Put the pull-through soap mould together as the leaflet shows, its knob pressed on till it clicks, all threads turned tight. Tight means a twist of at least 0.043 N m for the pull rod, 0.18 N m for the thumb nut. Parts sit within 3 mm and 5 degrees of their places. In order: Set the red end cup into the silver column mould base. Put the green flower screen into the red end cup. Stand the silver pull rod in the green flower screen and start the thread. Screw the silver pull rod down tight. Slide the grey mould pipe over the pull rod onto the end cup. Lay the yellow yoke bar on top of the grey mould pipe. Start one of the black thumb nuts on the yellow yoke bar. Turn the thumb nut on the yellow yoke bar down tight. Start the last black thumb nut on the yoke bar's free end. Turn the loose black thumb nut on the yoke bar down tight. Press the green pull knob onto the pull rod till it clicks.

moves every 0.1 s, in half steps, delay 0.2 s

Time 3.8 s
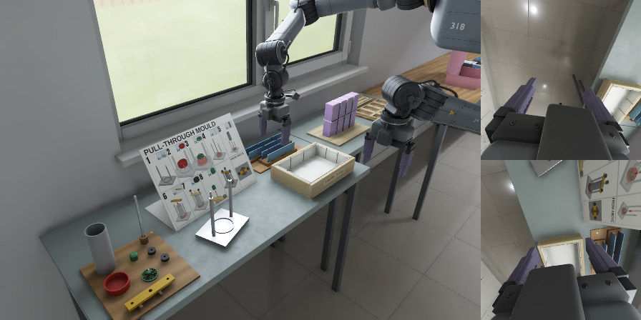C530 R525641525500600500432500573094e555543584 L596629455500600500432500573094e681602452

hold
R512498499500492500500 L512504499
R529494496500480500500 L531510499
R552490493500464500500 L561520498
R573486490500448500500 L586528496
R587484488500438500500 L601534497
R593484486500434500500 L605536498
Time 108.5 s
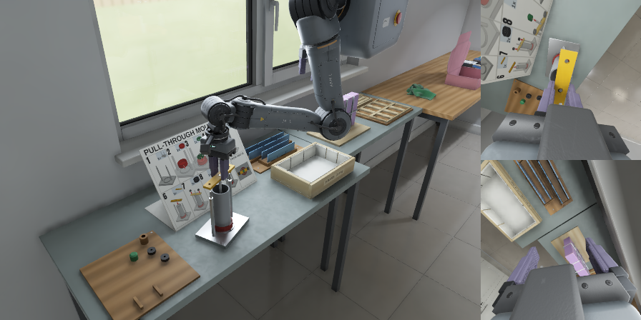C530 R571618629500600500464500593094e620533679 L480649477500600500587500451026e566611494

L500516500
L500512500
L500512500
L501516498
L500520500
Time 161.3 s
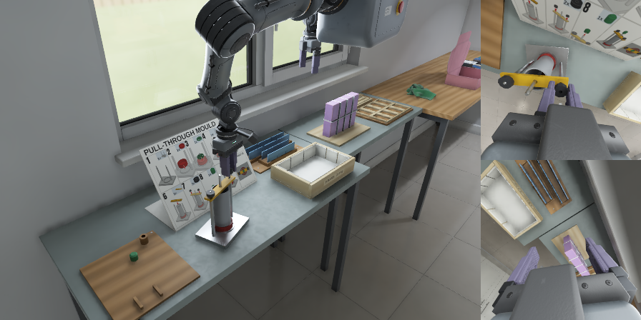C530 R571610629500600500464500593094e620525679 L486653489500600500558500581025e490532435

L501522498
L501524498499498502490
hold
L504522498
L504522498500500500500
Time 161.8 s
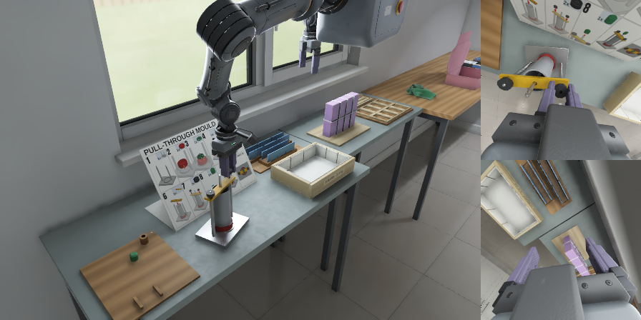C530 R571610629500600500464500593094e620525679 L486654489500600500558500582025e491533434

hold
hold
L504508498
L504496498
L504480498
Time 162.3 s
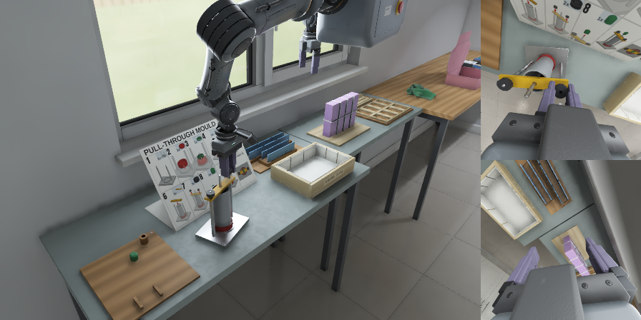C530 R571610629500600500464500593094e620525679 L486654490501600500558499581024e491533434

L501466498
L498470499
L500478500
L500486500
L499492502
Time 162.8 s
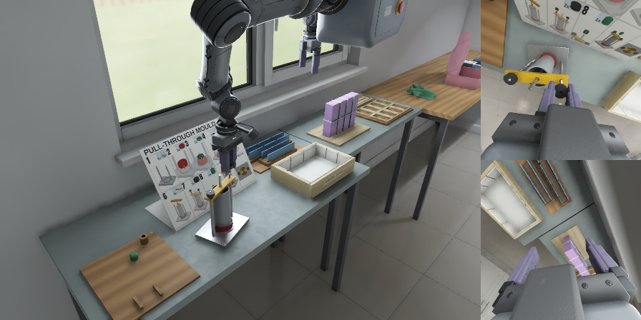C530 R571610629500600500464500593094e620525679 L486649489500600500558500582024e488526436

hold
L500498500
hold
hold
hold
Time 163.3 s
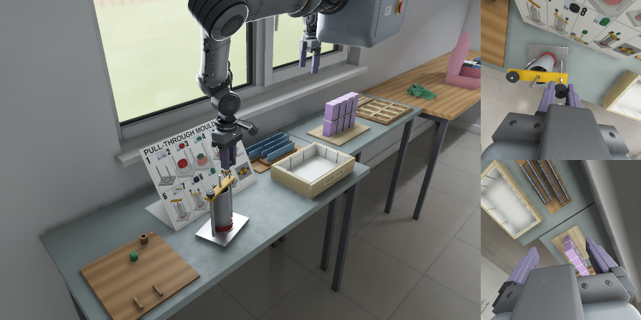C530 R571610629500600500464500593094e620525679 L486647489500600500558500582024e487523437

L500504500505500508500
L500506500510500515500
L500508500511500516500
L500510500512500514500
L500512500508500510500
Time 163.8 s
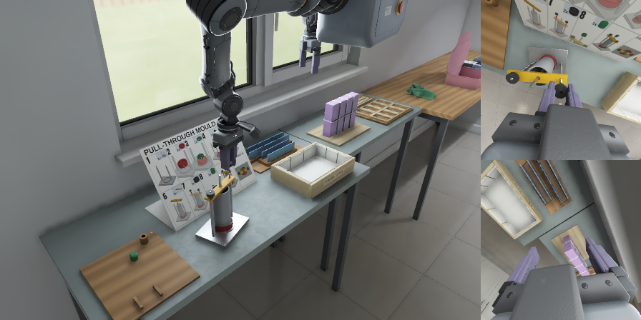C530 R571610629500600500464500593094e620525679 L486647489495600503558500582024e486520438

L500516500503500507500
L500520500
L503522499
L500518500
L499514502
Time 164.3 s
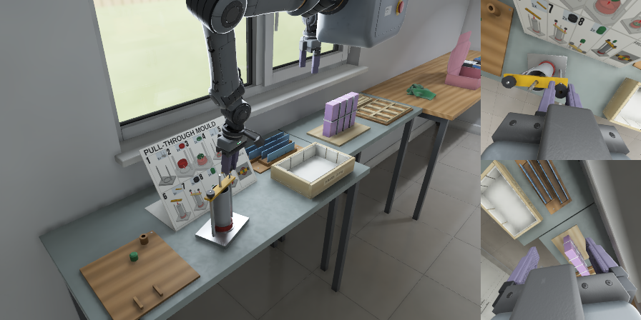C530 R571610629500600500464500593094e620525679 L486651489487599509558500582024e487521437

L499512502
L500514500
L498514499
L500514500
L500508500
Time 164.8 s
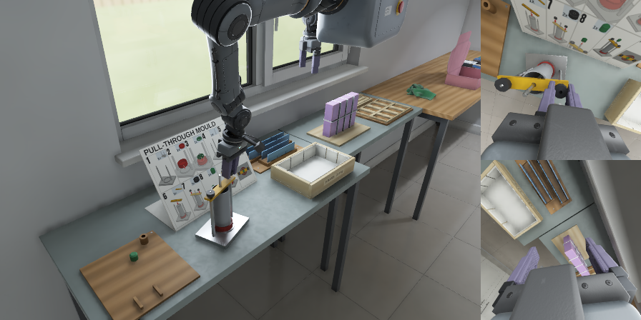C530 R571610629500600500464500593094e620525679 L486655489487599509558500582024e489526435

hold
hold
L498502499501548498500
L499502502501596498500
L500502500500614500500
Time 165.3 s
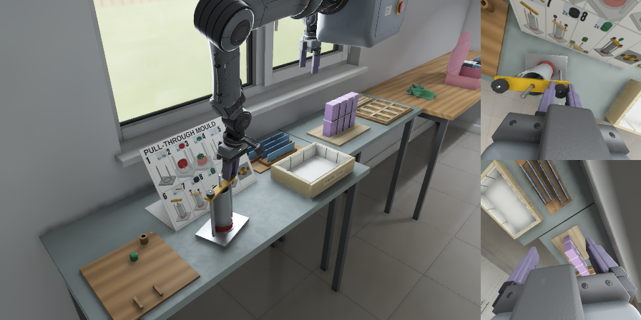C530 R571610629500600500464500593094e620525679 L487657489487599509558500582024e490528435

L500502500500616500500
L500502500500616500500
L500502500500616500500
L500502500500616500500
L500502500500616500500
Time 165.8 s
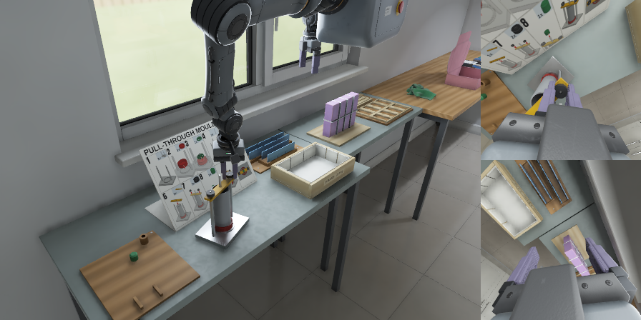C530 R571610629500600500464500593094e620525679 L487657490501599516600500496024e489525435

L501502498500616500500
L501502498500616500500
L501502498500616500500
L501502498500616500500
L501502498500616500500
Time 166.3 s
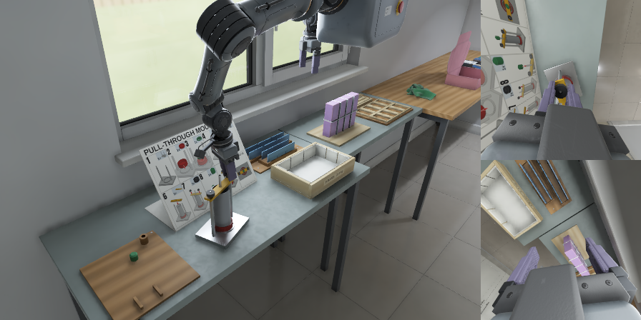C530 R571610629500600500464500593094e620525679 L487657489515599505532500405024e491537435

L499502497498616499500
L499502497498616499500
L499502497500614500500
L499502497500614500500
L499500497500616500500
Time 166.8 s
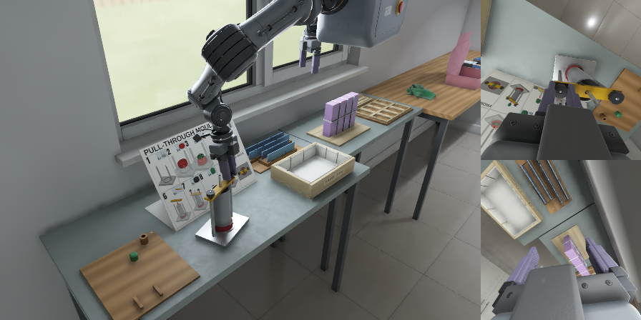C530 R571610629500600500464500593094e620525679 L487657489513599490439500421024e492546437

L498500499500616500500
L498500499500614500500
L498500499500614500500
L498500499500608500512
L498500499500568500500
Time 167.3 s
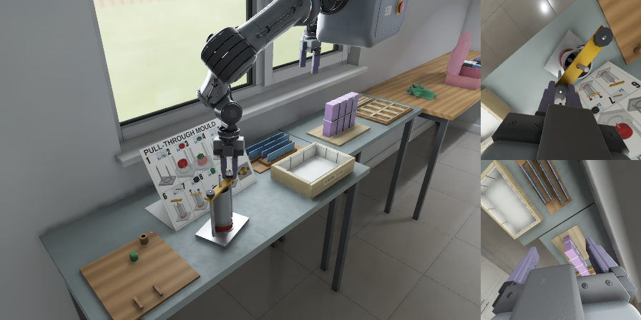C530 R571610629500600500464500593094e620525679 L487657489497599484401500517024e491546438

L498500499500526500500
L499500497500506500500
hold
L502500501
hold
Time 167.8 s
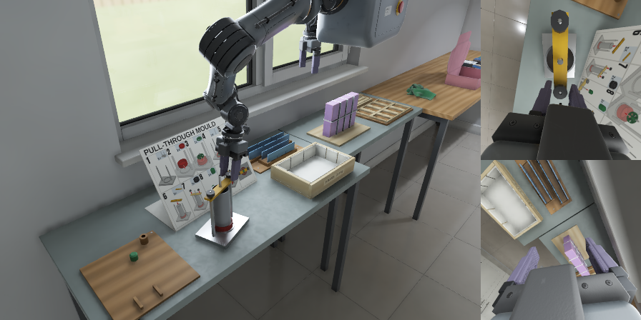C530 R571610629500600500464500593094e620525679 L486657488489599488424500565036e491542437

hold
hold
L500500500500452500500
L501500498500406500500
L503500499500390500500
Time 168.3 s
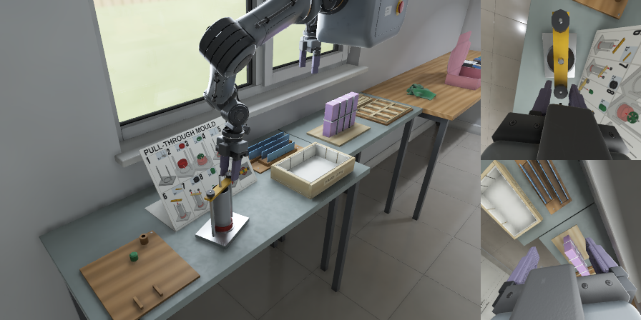C530 R571610629500600500464500593094e620525679 L487657488490599487421500561036e491542437

L503500499500388500500
L503500499498386499500
L502500501498386499500
L503500502500388500500
L504500500500388500500
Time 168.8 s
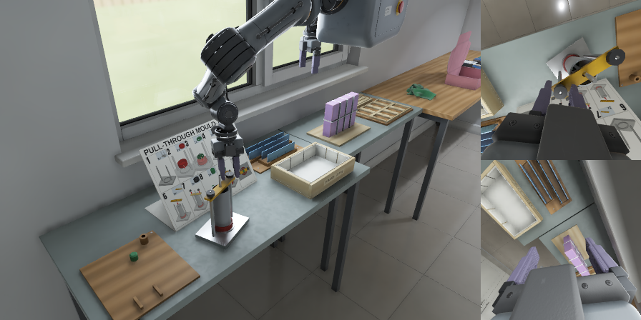C530 R571610629500600500464500593094e620525679 L487657488507599485408500462036e491547438

L502500501500388500500e506478487
L501500503499388502500
L501500503500388500500
L498500503500388500500
L498500503500388500500
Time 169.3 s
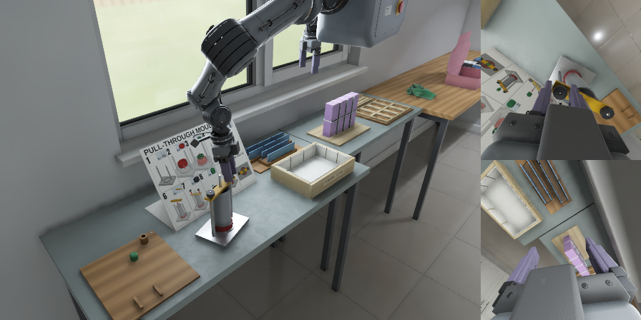C530 R571610629500600500464500593094e620525679 L488657489516599498488500401036e492542436

L500500504500388500500
L500500504500388500500
L498500503500388500500
L496500502500388500500
L496500500500386500500
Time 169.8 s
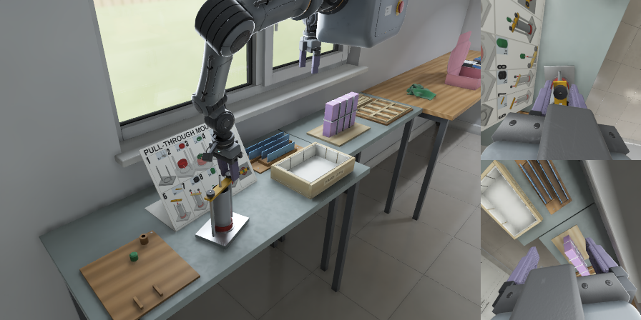C530 R571610629500600500464500593094e620525679 L488657490510599513581500442036e490531435

L496500500500386500500
L498500499500388500500
L496500500500388500500
L497500498500388500500
L497500498500388500500
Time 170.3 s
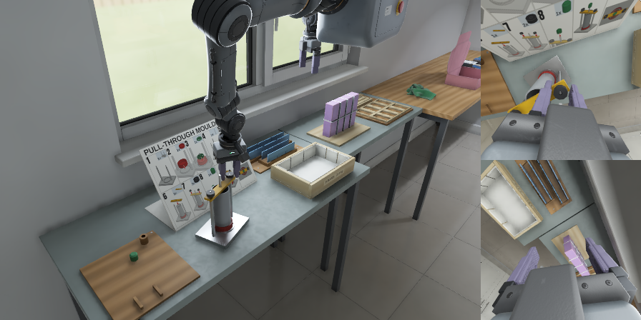C530 R571610629500600500464500593094e620525679 L487657490493599515590500543036e489526435

L498500496500388500500
L498500496500388500500
L499500497500394500480
L498500499500434500500
L498500499500476500500
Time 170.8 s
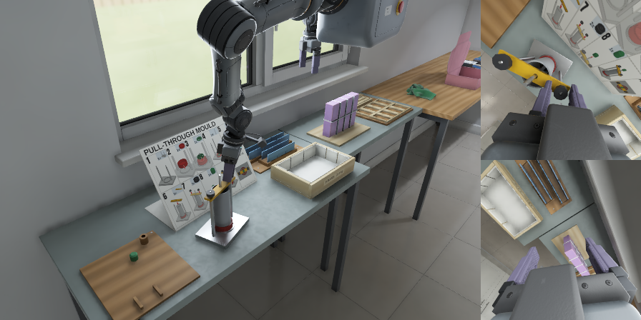C530 R571610629500600500464500593094e620525679 L486657489484599501507500600036e491532434

hold
hold
hold
L500500500500508500491
L501500503500548500500
L502500504500590500500
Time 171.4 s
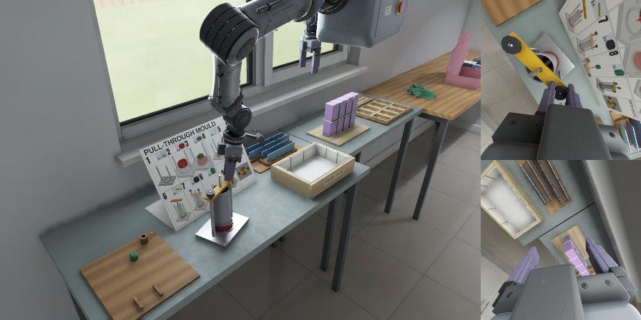C530 R571610629500600500464500593094e620525679 L486657489484599498487500599025e492535434

L502500504500610500500
L502500504500614500500
L503500502500614500500
L503500502500612500500
L504500500500612500500
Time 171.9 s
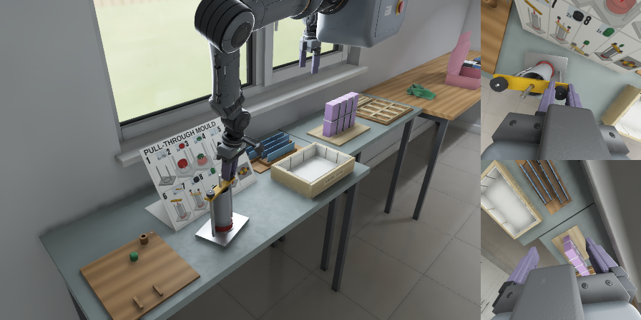C530 R571610629500600500464500593094e620525679 L486657490487599510561500579024e490528435

L504500500500614500500
L505500499500614500500
L504500498500614500500
L504500498500614500500
L503500495500612500500
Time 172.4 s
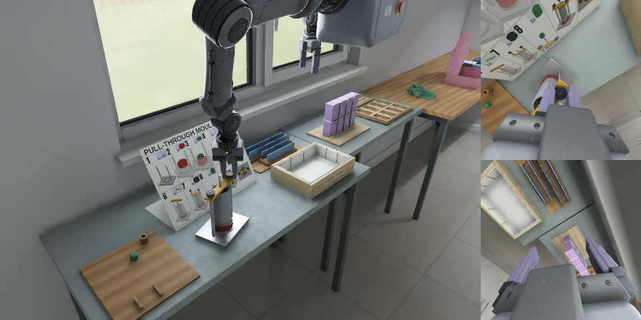C530 R571610629500600500464500593094e620525679 L487657490505599516597500474024e489528435

L503500495500612500500
L501500494500614500500
L500500496500614500500
L499500495500612500500
L499500495500612500500
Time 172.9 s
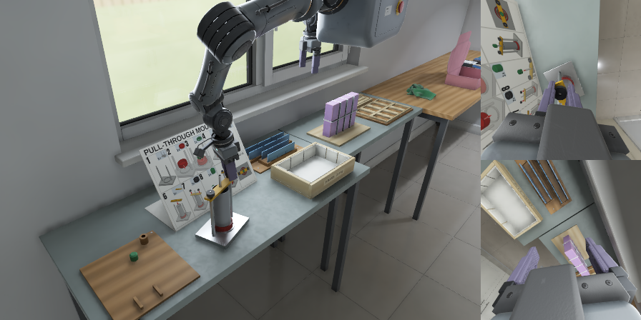C530 R571610629500600500464500593094e620525679 L488657490516599505534500406024e491536435

L498500496500614500500
L496500495501614498500
L495500497500612500500e503524507
L495500497500612500500
L494500499501614498500
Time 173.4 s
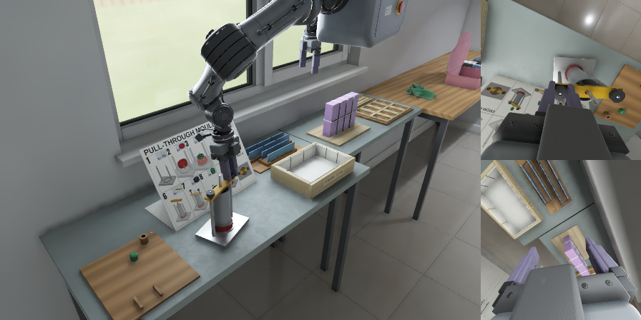C530 R571610629500600500464500593094e620525679 L488657488511599488426500433024e492546438

L496500500500614500500
L495500501500612500500
L496500502501612498500
L496500502500606500511
L498500503498568499500
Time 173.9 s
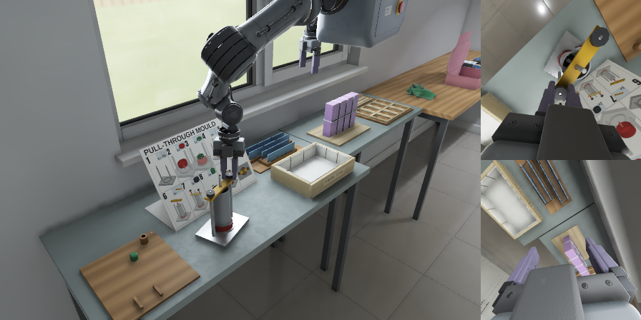C530 R571610629500600500464500593094e620525679 L487657488496599484403500522024e492546437

L499500502498526499500
hold
hold
L501500498501500498500
hold
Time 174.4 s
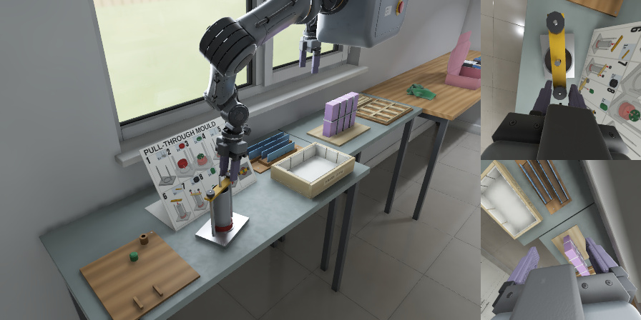C530 R571610629500600500464500593094e620525679 L486657488488599488427500568035e491542436

hold
hold
L503500499500452500500
L503500499500406500500
L503500499500390500500
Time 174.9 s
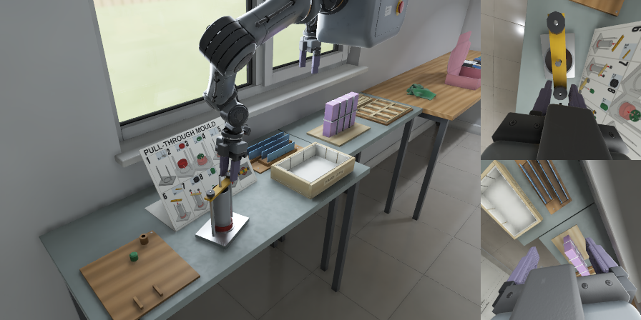C530 R571610629500600500464500593094e620525679 L486657488489599488427500568035e491541436

L504500498498388499500
L505500499498388499500
L503500502499388502500
L503500502499388502500
L503500502500388500500
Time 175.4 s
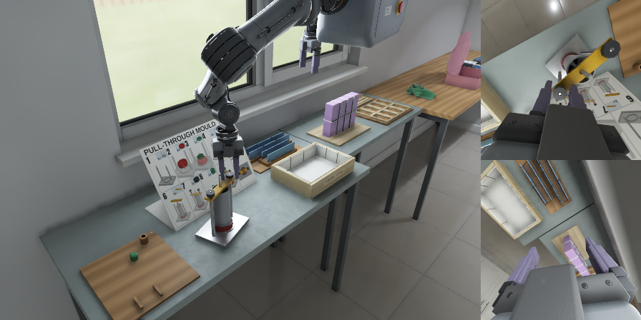C530 R571610629500600500464500593094e620525679 L487657488506599485406500467035e492547438

L503500502500388500500
L502500504500388500500
L501500505500390500500
L500500504500388500500
L500500504500388500500
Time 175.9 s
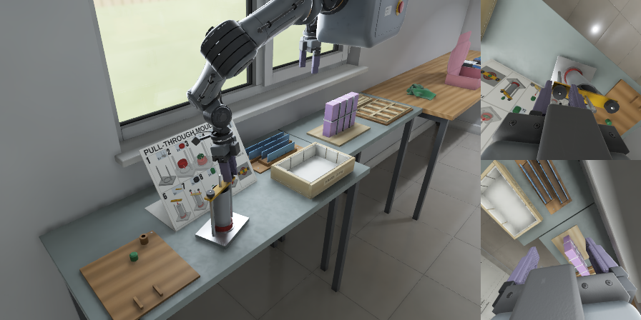C530 R571610629500600500464500593094e620525679 L488657489516599496473500404035e492542436

L500500504500388500500
L500500504500388500500
L498500503500388500500
L495500501500388500500
L495500501500388500500
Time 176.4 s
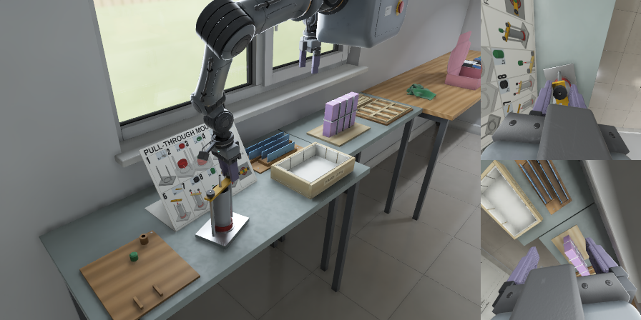C530 R571610629500600500464500593094e620525679 L488657490512599511570500429035e490531435

L495500501500388500500
L497500501500388500500
L497500498500388500500
L497500498500390500500
L497500498500390500500
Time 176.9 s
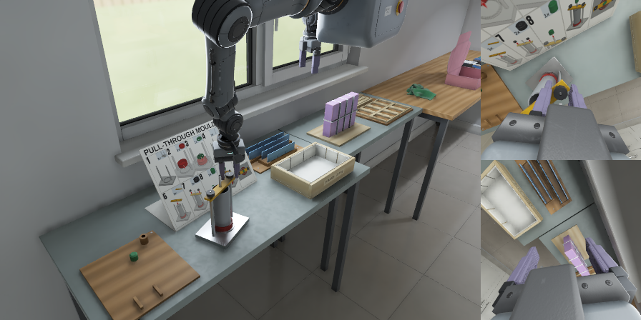C530 R571610629500600500464500593094e620525679 L486657490496599516596500527035e489526435

L498500496500388500500
L498500496500388500500
L498500496500396500481
L499500497500436500500
L501500498500476500500
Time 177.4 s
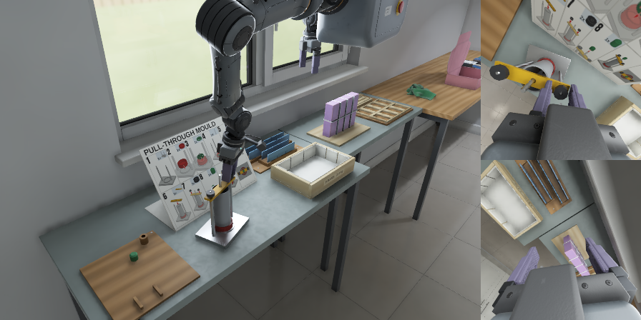C530 R571610629500600500464500593094e620525679 L486657489484599504524500597035e491531434

hold
hold
hold
L500500500500508500491
L500500500498548499500
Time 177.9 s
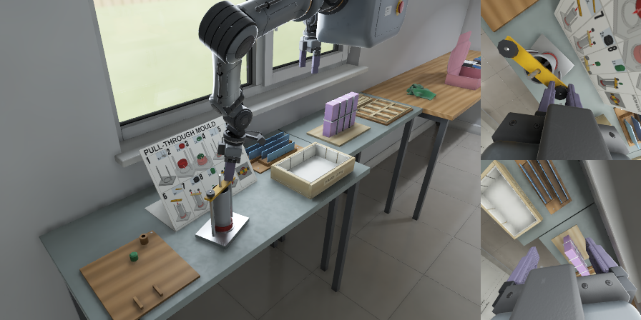C530 R571610629500600500464500593094e620525679 L486657489484599499495500600025e492534434

L501500503498590499500
L501500503500608500500
L502500504500612500500
L503500502500612500500
L503500502500612500500
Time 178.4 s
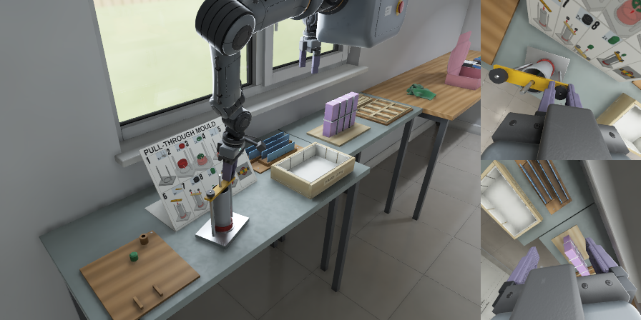C530 R571610629500600500464500593094e620525679 L486657490487599510558500582024e490528435

L504500500500612500500
L504500500500614500500
L505500499500614500500
L504500498500612500500
L504500498501612498500
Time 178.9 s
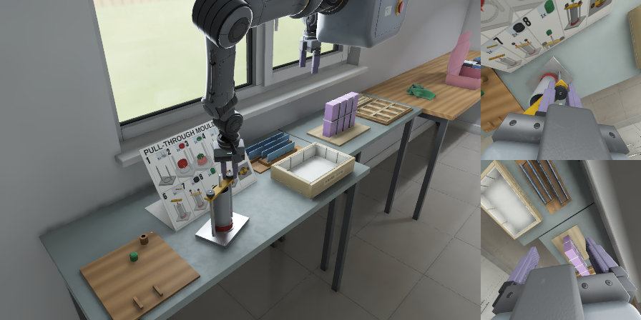C530 R571610629500600500464500593094e620525679 L487657490500599516600500501024e489527435

L503500495501614498500
L503500495501614498500e514544497
L501500494501614498500
L500500496501612498500
L499500495501612498500
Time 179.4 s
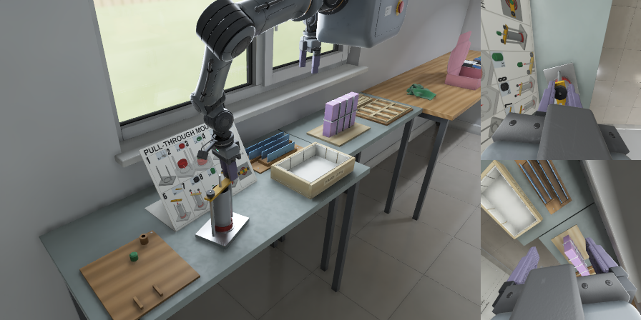C530 R571610629500600500464500593094e620525679 L488657490515599506541499409025e492537434

L499500495501614498500
L497500493501614498500
L496500495499614497500
L496500495498614499500
L495500497498614499500
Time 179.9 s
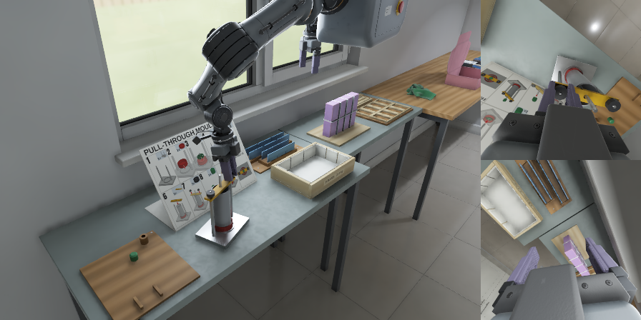C530 R571610629500600500464500593094e620525679 L488657488514599492450500414024e492544436

L495500497498614499500
L494500499498612499500
L494500499498612499500
L495500501500614500500
L495500501499606502512
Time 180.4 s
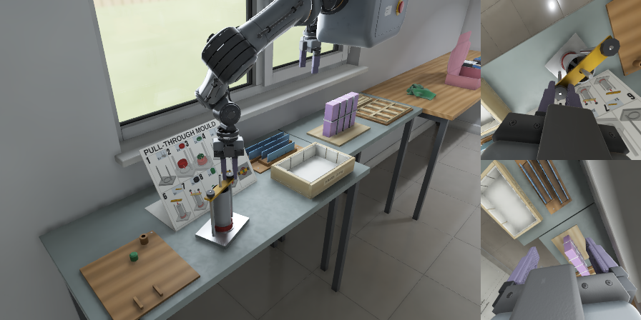C530 R571610629500600500464500593094e620525679 L487657488500599484400500501024e492546438

L497500501497568501500
L498500499497528501500
hold
hold
hold
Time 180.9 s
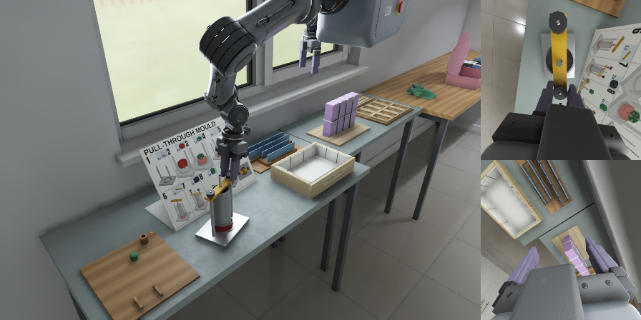C530 R571610629500600500464500593094e620525679 L486657488489599488426500568036e491541436

hold
hold
L503500499500454500500
L504500498500406500500
L504500500500390500500
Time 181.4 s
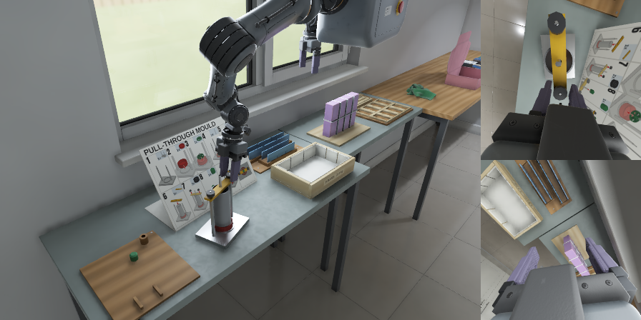C530 R571610629500600500464500593094e620525679 L486657488491599486418500557036e491543437

L505500499500388500500
L504500500500386500500
L503500502500386500500
L503500502500388500500
L504500500500388500500
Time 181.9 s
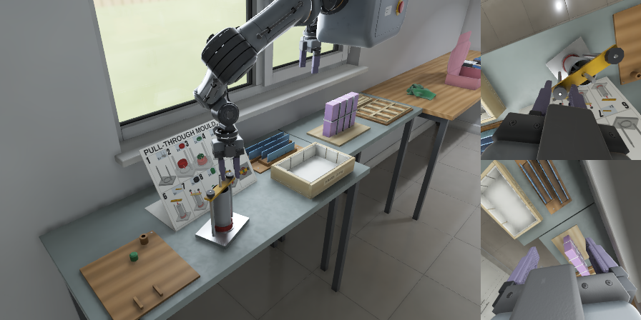C530 R571610629500600500464500593094e620525679 L488657488507599485410500457036e492547438

L503500502500388500500
L503502502498388499500
L501502505500388500500
L502502504500388500500
L505502503500388500500
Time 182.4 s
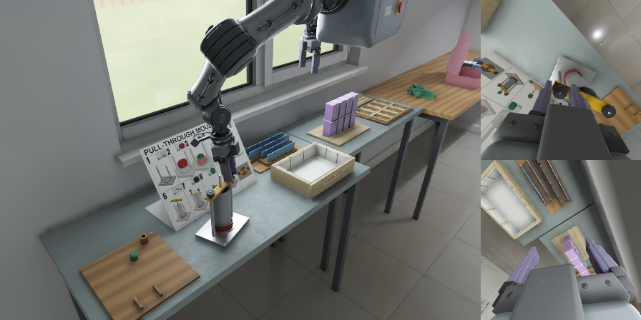C530 R571610629500600500464500593094e620525679 L488657489516599497484500401036e492542436

L501502505500388500500
L504500505500388500500
L502500504500388500500
L496500502500388500500
L493500503500388500500
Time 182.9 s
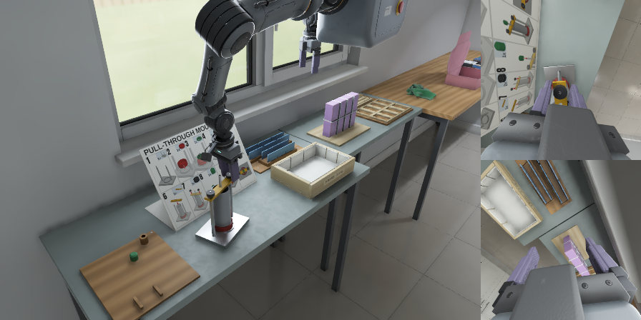C530 R571610629500600500464500593094e620525679 L488658490509599513584499446036e490529435

L495500501499388502500
L497500501500388500500
L499502495500388500500
L498502496500388500500
L498500496500388500500
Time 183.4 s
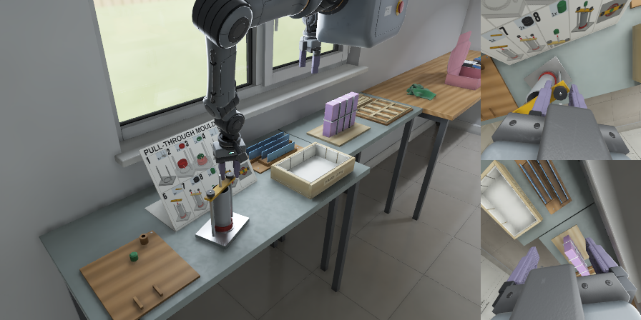C530 R571610629500600500464500593094e620525679 L486657490494599515593500538036e489527435

L500500496500388500500
L498502496500388500500
L498500496500396500480
L501500498500434500500
L500500500500476500500e509514496
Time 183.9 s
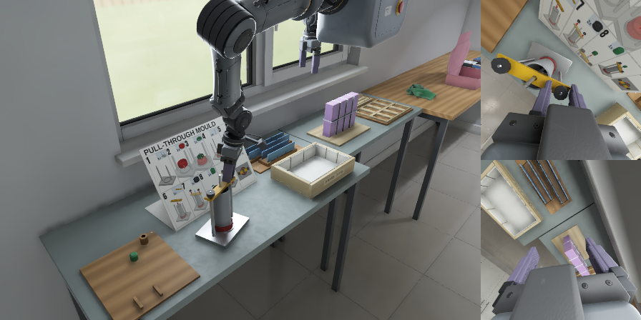C530 R571610629500600500464500593094e620525679 L486657489484599502513500599036e491531434

hold
hold
hold
L500500500500508500500
L499502502500546500500
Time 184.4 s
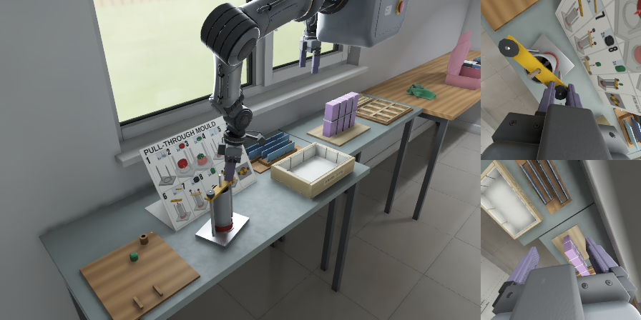C530 R571610629500600500464500593094e620525679 L486657489484599499494500600025e493535433

L501502503500590500491
L502502504500608500500
L502502504500612500500
L503502502500614500500
L503502502500616500500
